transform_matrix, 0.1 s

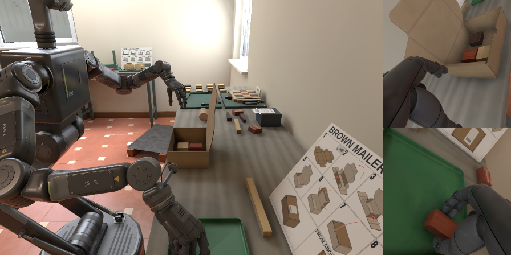R 530 -524 803, -6 -13 -99, 92 -40 0, 41, tips 15 19 124, 24 75 125, 6 75 125, -10 40 66, -22 39 60. L 460 248 934, 13 -16 -98, -61 77 -21, 96, tips 15 12 123, 24 -105 125, 6 -106 125, -10 -40 66, -22 -39 60. Base. Camera 556 -932 1304, -2 92 -39, 100 1 -2
right matrix: 0.399 0.915 -0.057 0.530 0.906 -0.403 -0.129 -0.524 -0.140 0.000 -0.990 0.803; gripper: 0.041; thumb: 0.015 0.019 0.124; index: 0.024 0.075 0.125; middle: 0.006 0.075 0.125; ring: -0.010 0.040 0.066; little: -0.022 0.039 0.060
left matrix: -0.785 -0.605 0.133 0.460 -0.620 0.768 -0.164 0.248 -0.003 -0.211 -0.977 0.934; gripper: 0.096; thumb: 0.015 0.012 0.123; index: 0.024 -0.105 0.125; middle: 0.006 -0.106 0.125; ring: -0.010 -0.040 0.066; little: -0.022 -0.039 0.060
base: 0.000 0.000 0.000

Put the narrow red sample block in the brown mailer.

right matrix: 0.399 0.915 -0.057 0.529 0.906 -0.403 -0.129 -0.523 -0.141 0.000 -0.990 0.803; gripper: 0.034; thumb: 0.015 0.023 0.124; index: 0.024 0.070 0.125; middle: 0.006 0.070 0.125; ring: -0.010 0.041 0.066; little: -0.021 0.039 0.060
left index: 0.024 -0.106 0.124; ring: -0.010 -0.040 0.067; little: -0.021 -0.039 0.060
